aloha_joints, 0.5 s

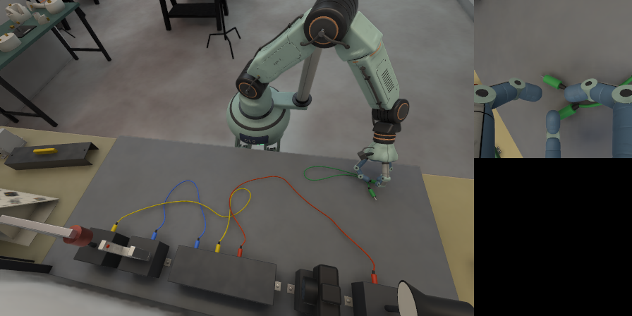R joints -71 31 109 106 -46 122, 286 466 38, 62 6 -78, -78 -7 -62, 30, tips 0 -23 133, 20 12 132, -20 12 132. Torso joints 205. Base. Camera 683 114 753, -51 -18 -84, -18 98 -9
[-1.233, 0.535, 1.895, 1.855, -0.796, 2.136, 0.21, 0.000, -0.023, 0.133, 0.020, 0.012, 0.132, -0.020, 0.012, 0.132, 0.205, 0.000, 0.000, 0.000]

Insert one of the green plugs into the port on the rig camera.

[-1.160, 0.581, 1.820, 1.844, -0.757, 2.077, 0.21, 0.000, -0.023, 0.134, 0.020, 0.012, 0.132, -0.020, 0.012, 0.132, 0.205, 0.000, 0.000, 0.000]
